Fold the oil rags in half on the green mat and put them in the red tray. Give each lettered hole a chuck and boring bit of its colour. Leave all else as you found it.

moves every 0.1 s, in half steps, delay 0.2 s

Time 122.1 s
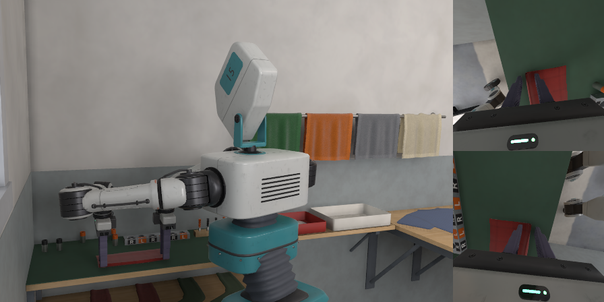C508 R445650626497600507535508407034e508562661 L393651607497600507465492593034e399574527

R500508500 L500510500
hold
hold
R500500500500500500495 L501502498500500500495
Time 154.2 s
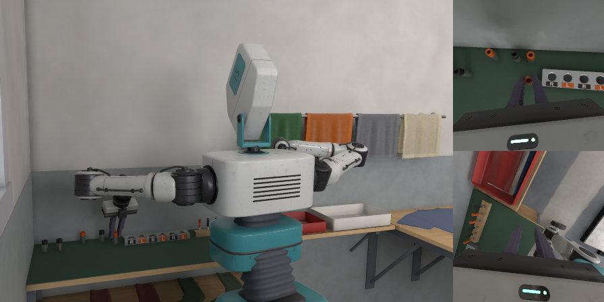C508 R550614667495599513565513425034e628556660 L389643664475589538585500553021e396570565

L524480511500504500500
L537484516500504500500
L547486522500504500500
L551492524500504500500
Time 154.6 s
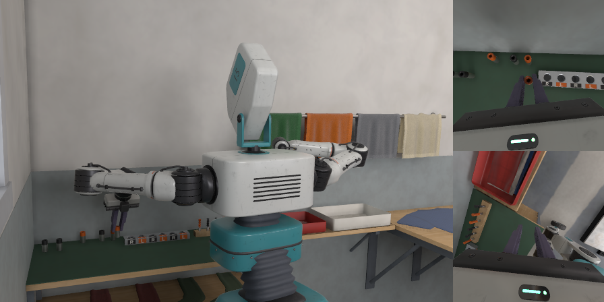C508 R550614667495599513565513425034e628555660 L390638665476589539585500552021e396567566

L552498522500504500500
L552500522500506500500
L552500522500506500500
L553500523501506498500
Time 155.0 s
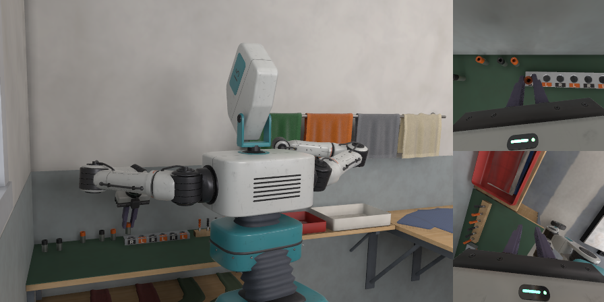C508 R550614667495599513565513425034e628555660 L402636670477589539587501549021e398566572

L555500523501506498500
L555498523500506500500
L555498523500506500500
L555498523
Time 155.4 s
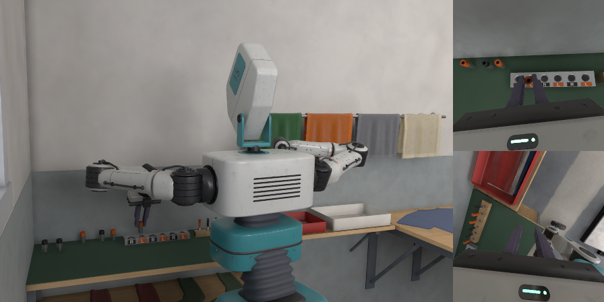C508 R550614667495599513565513425034e628555660 L414636675480589540589500545021e401566579

L555500523500504500500
L555500523502506501500
L553500523502506501500
L552500520500506500500
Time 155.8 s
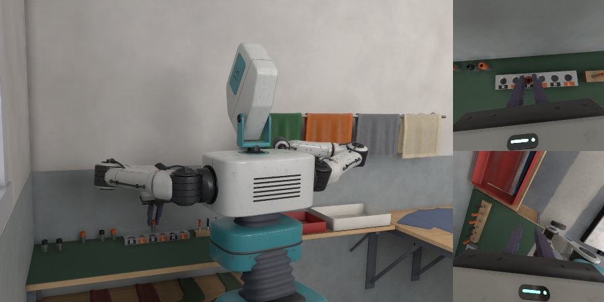C508 R550614667495599513565513425034e628555660 L425636680481589541591500542021e405567587

L550498519500506500500
L548498521
L544500519501504498500
L541502516501504498500
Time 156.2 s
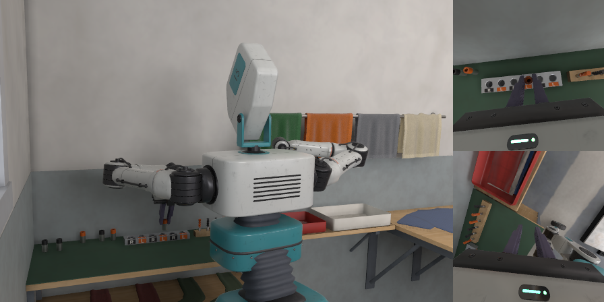C508 R550614667495599513565513425034e628555660 L438636686482589542593501538021e410567594

L539502515500504500500
L537506514
L534510513500502500500
L530512511
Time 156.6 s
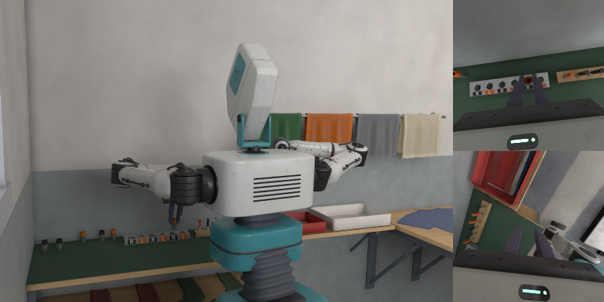C508 R550614667495599513565513425034e628555660 L447636690484589542594500535021e415567600

L524510509500502500500
L515506506
hold
hold
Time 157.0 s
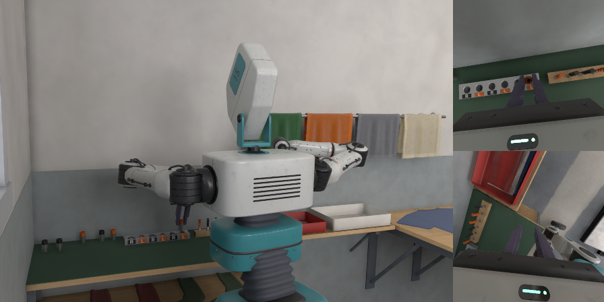C508 R550614667495599513565513425034e628555660 L454639692484589542594500534021e420569604

hold
L500502500
L500504500
L500508500
L500508500
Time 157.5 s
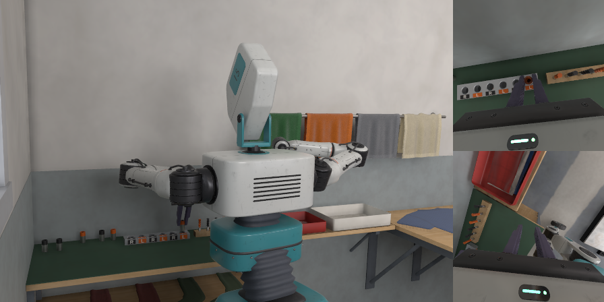C508 R550614667495599513565513425034e628555660 L454639693484589542594500534021e420569604

L500510500
L500510500
L500510500
L500510500
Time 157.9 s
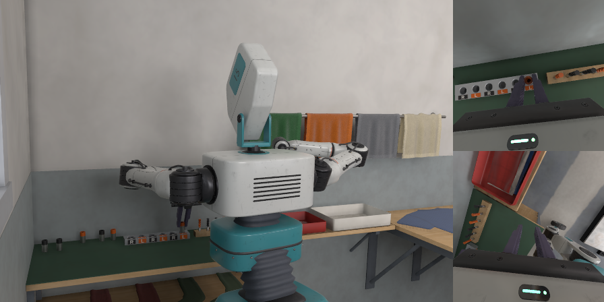C508 R550614667495599513565513425034e628555660 L454641693484589542594500534021e420570604

L500510500
L500510500
L500508500
L500506500
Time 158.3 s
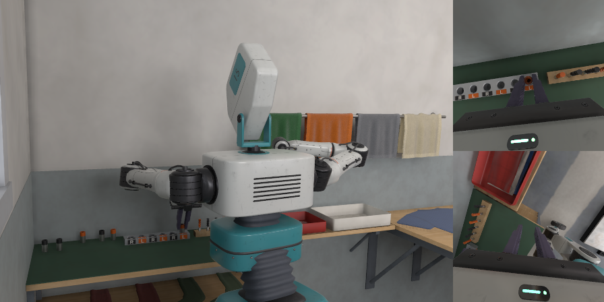C508 R550614667495599513565513425034e628555660 L454643693484589542594500534021e421571604

hold
hold
hold
L500500500
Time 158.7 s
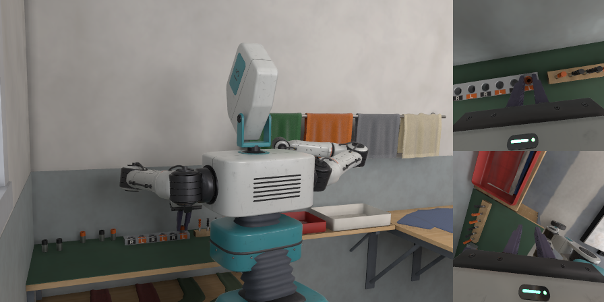C508 R550614667495599513565513425034e628555660 L454645693484589543594500534021e421572604

L500502500
L500504500
L500506500
L500508500
L500510500500500500500
L500512500
L500514500
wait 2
L500512500
L500510500
L500506500
L500504500
L500500500
L500496500
L500494500
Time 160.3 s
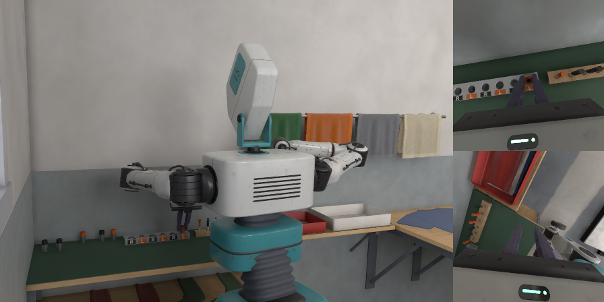C508 R550614667495599513565513425034e628556660 L454645693484589543594501534021e421572604

L500492500
hold
hold
hold
